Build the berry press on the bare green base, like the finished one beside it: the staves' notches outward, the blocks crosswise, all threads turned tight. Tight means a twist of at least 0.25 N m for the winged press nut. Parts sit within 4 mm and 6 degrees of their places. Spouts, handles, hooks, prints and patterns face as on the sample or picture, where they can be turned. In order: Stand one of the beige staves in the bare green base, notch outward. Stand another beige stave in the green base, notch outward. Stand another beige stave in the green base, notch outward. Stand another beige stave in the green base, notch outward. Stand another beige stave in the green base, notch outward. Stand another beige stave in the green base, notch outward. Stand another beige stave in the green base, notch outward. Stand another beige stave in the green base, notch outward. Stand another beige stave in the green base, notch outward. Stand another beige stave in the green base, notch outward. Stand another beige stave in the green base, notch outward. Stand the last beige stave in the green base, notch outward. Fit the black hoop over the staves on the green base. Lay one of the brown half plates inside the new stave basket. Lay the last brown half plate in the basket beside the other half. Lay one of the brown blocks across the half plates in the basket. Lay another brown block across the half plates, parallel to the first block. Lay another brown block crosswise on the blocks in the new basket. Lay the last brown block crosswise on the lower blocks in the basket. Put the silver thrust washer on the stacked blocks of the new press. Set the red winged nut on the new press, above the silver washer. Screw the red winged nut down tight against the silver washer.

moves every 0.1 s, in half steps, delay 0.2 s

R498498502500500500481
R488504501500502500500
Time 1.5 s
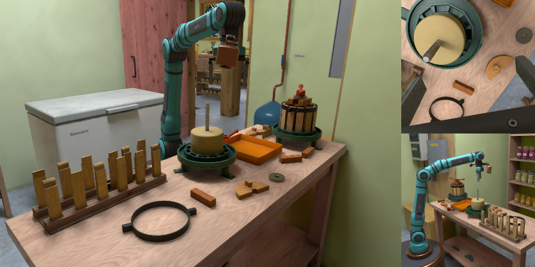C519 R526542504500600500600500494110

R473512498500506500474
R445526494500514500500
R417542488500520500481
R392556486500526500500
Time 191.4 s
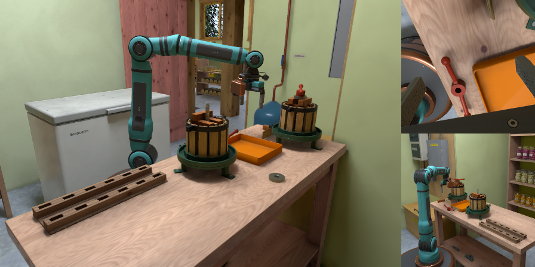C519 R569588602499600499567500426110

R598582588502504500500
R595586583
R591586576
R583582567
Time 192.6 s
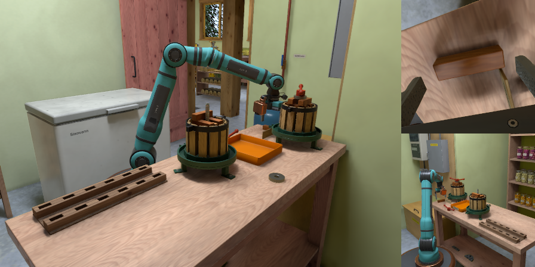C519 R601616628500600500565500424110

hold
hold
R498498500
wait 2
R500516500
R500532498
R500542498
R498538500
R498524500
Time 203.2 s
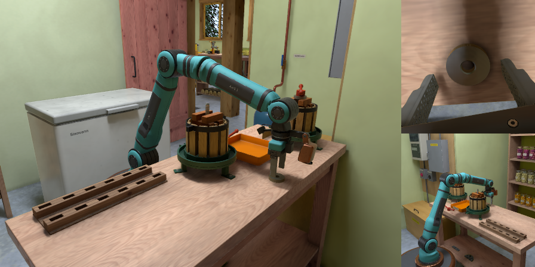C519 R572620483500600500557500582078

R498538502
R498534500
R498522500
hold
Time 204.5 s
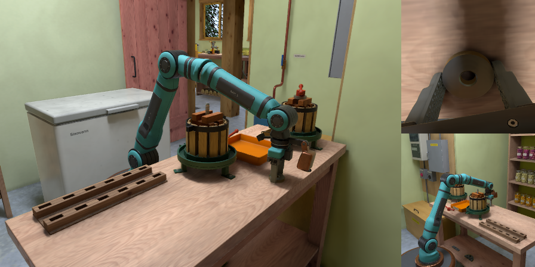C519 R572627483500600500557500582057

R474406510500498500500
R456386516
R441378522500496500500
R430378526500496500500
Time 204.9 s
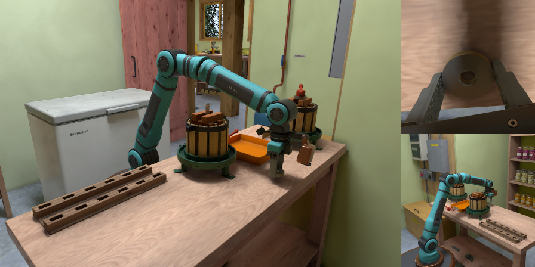C519 R570617483500600500556500583057

R422380528500494500500
R419382531
R415384532500494500500
R413386532
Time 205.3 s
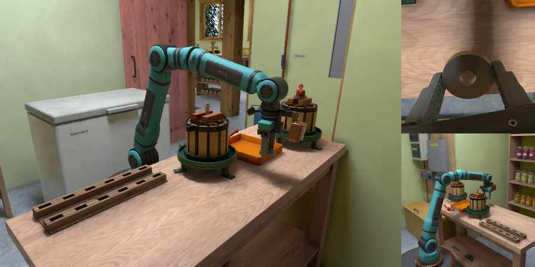C519 R559598487500600500554500584057

R411388533500494500500
R409390533
R408392535500494500500
R406394536
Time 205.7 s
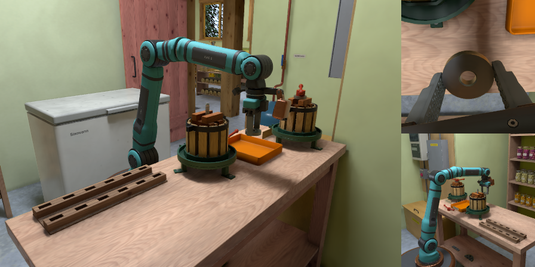C519 R546580492500600500552500585057

R402398537500496500500
R398406538498496500500
R392416541498494502500
R390438541
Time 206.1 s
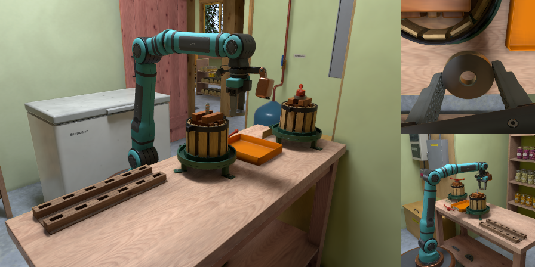C519 R531564497501600500550500587057

R395464543500496502500
R413488534
R438504524500498500500
R464506514
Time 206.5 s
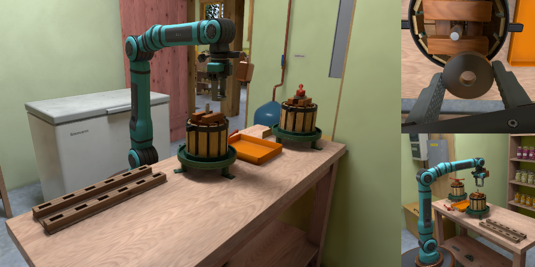C519 R514555504500600500548500588057

hold
hold
hold
hold
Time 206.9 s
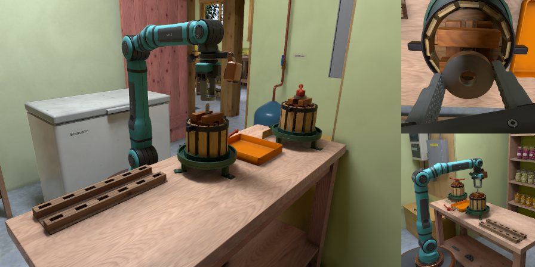C519 R508556506500600500547500588057

R497506503
R497516503
R497526503
R498532502
R498536502
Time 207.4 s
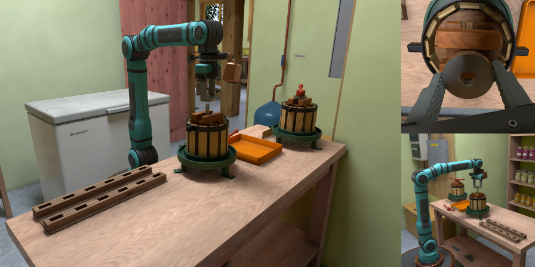C519 R507558506500600500547500588057

R498538502
R498536502
R498534502
R498528502
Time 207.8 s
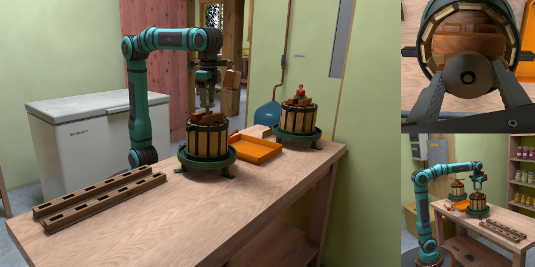C519 R507565506500600500547500588057

R497520503
hold
hold
R498500502
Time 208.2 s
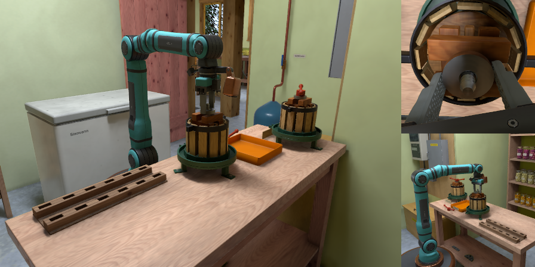C519 R508569506500600500547500588057

hold
hold
R498496502
hold
hold
hold
R498498502500500500515
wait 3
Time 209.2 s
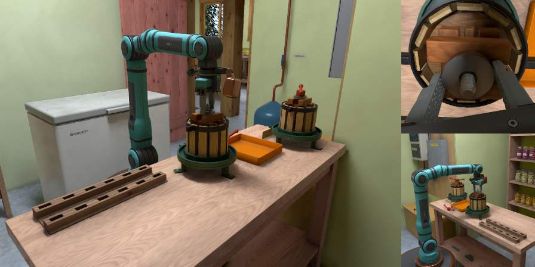C519 R507570506500600500547500588072

R498492500
R498478500500500498500
R498458502
R498438502
R500426510500498500500
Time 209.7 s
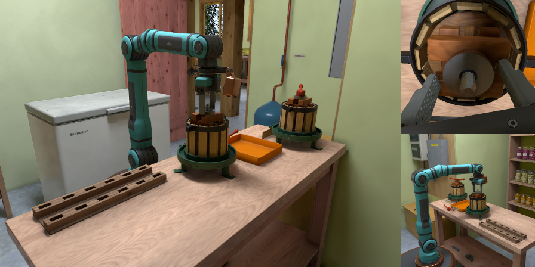C519 R507567506500600500547500588072

R509426529500492500500
R519442555500484500500
R532470585500472500500
R538502602500462500500
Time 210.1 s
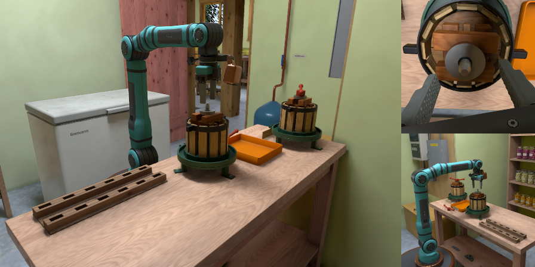C519 R509557509500600500544500590072

R540534612500454500500
R538558612500452500486
R533574609500450500500
R532584605502450500500
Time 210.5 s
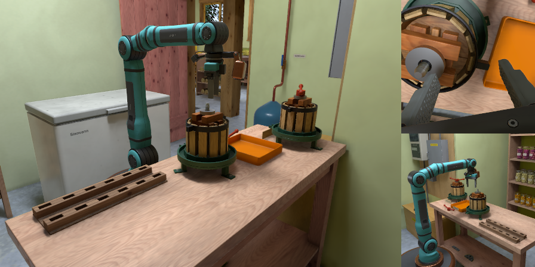C519 R515560526500600499522501597069

R529592602502450500500
R527594600502450500500
R527596599502452498500
R525596599502452498500
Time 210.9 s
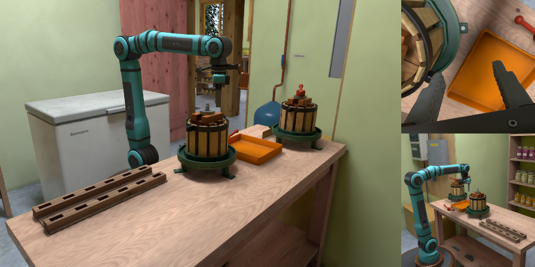C519 R521574542500600500494500600058

R525594599502452498500
R525592601500450500500
R526592603500450500500
R526590605500450500500
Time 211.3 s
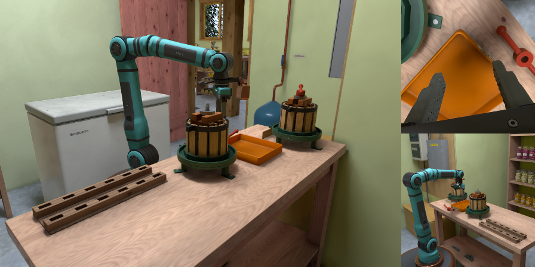C519 R525589558500600500468500595058

R524588605502450500500
R526586605502452500500
R525582599502456500500
R524574587502462500500
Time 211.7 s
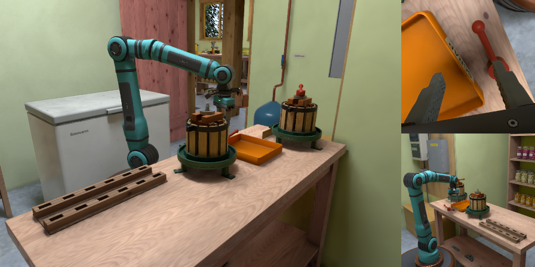C519 R529602572500600499446500584058

R517558566502474500500
R512542544
hold
hold
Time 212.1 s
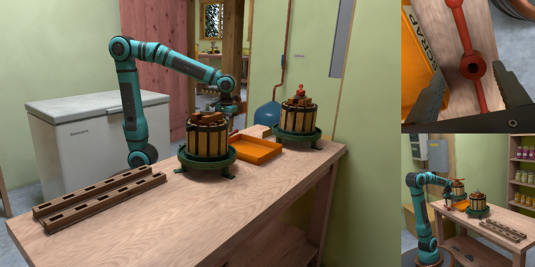C519 R533614586499600500429500571058

hold
hold
R498510502500500498500
R498524502
R498540502
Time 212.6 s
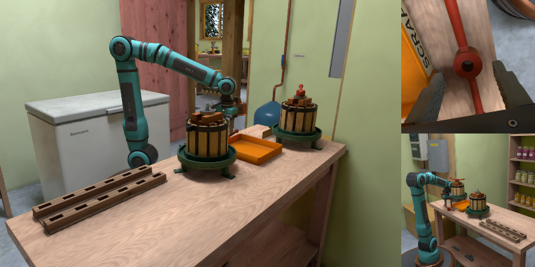C519 R533616587500600500429499571058

R498548502
R498546502
R498536502
hold
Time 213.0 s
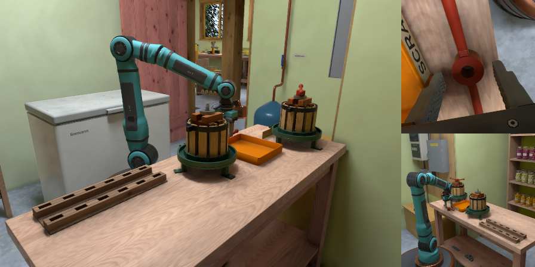C519 R533622587500600500429500571058

hold
hold
R498498500500498500460
R498498500500498500460
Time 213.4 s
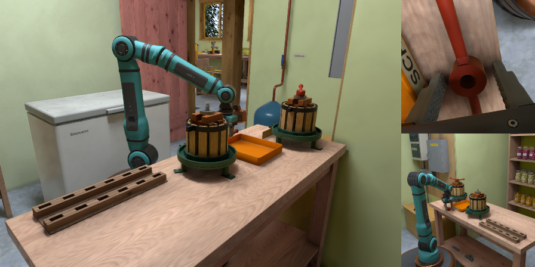C519 R533626587500600500429500571058

R498498500500500500460
R498498502500500500490
R498498502500500500490
R498498502500500500490
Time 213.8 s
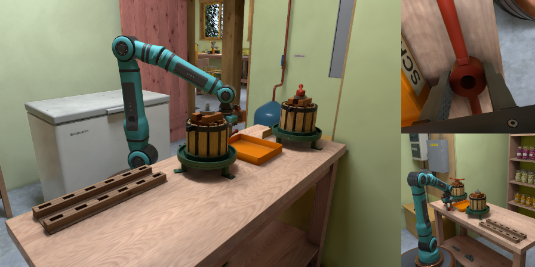C519 R533626587500600500429500570038

R498494502
R498480502
R498462500
R496430493500496500500
R492404483500492498500
R488380466500484500500
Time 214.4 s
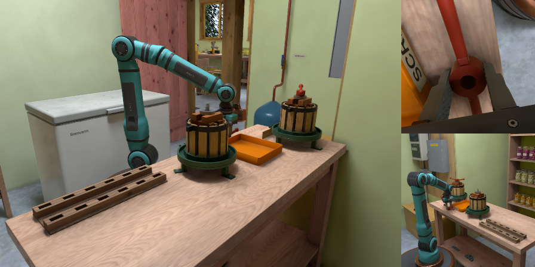C519 R533622587500600500429500570038

R483372451500480500500
R477370435498476500500
R475376426498474500500
R473382416498474500500
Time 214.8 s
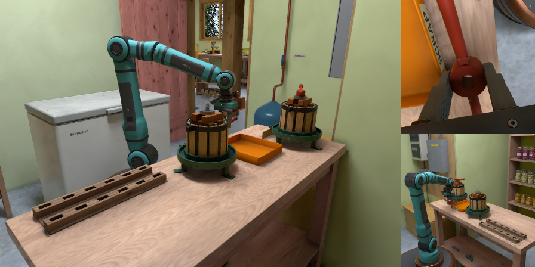C519 R531603580501600501422500563038

R471386410500474500500
R468390407500474500500
R466394403498474500500
R465398399498474500500
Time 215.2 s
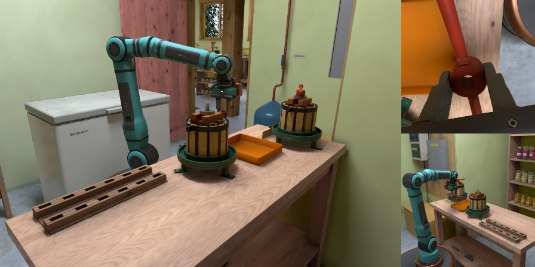C519 R527585566501600501414500550038

R463402393498474500500
R464408389498474500500
R463414385498474500500
R461422382498474500500
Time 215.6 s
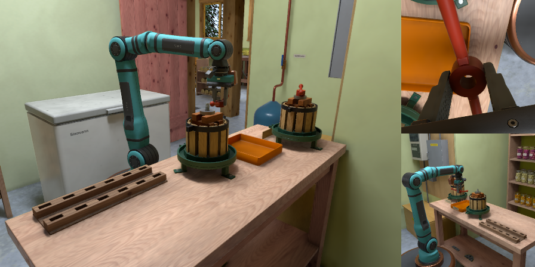C519 R521569550501600501407500537038

R460428378498474500500
R457438374498474500500
R456448372498474500500
R457466374498476502500
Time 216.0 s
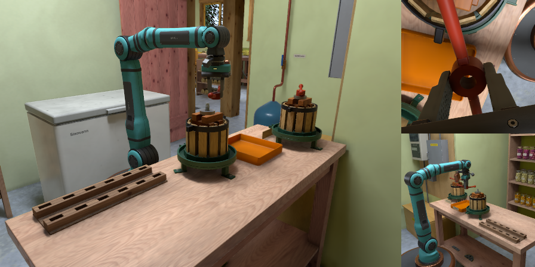C519 R516559533501600501403501525038

R461480382498478502500
R468496405498484500500
R476504432
R485504462
